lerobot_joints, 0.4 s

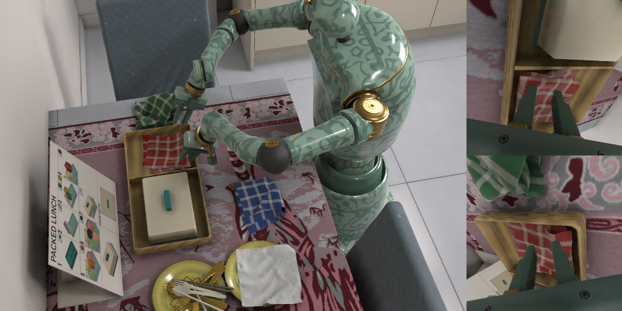R joints 79 32 -74 96 74 -80 -8, 628 -97 81, 48 24 -84, -87 0 -49, 22. L joints 108 23 -114 93 -132 59 -23, 627 65 79, 48 -17 -86, 87 1 49, 22. Torso joints 225. Base. Camera 676 1277 1629, -10 -61 -79, -98 19 -1
{"right_j1.pos": 78.9, "right_j2.pos": 32.0, "right_j3.pos": -73.9, "right_j4.pos": 95.7, "right_j5.pos": 74.0, "right_j6.pos": -79.8, "right_j7.pos": -7.7, "right_grip.pos": 20, "left_j1.pos": 108.3, "left_j2.pos": 22.6, "left_j3.pos": -114.3, "left_j4.pos": 92.8, "left_j5.pos": -132.1, "left_j6.pos": 59.0, "left_j7.pos": -23.1, "left_grip.pos": 20, "t1.pos": 225.0, "forward.pos": 0.0, "left.pos": 0.0, "turn_left.pos": 0.0}

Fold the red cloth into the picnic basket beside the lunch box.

{"right_j1.pos": 77.4, "right_j2.pos": 32.0, "right_j3.pos": -70.0, "right_j4.pos": 97.9, "right_j5.pos": 74.0, "right_j6.pos": -83.7, "right_j7.pos": -7.0, "right_grip.pos": 20, "left_j1.pos": 105.3, "left_j2.pos": 25.0, "left_j3.pos": -107.7, "left_j4.pos": 95.3, "left_j5.pos": -137.8, "left_j6.pos": 65.3, "left_j7.pos": -26.2, "left_grip.pos": 20, "t1.pos": 209.3, "forward.pos": 0.1, "left.pos": -0.2, "turn_left.pos": 0.0}
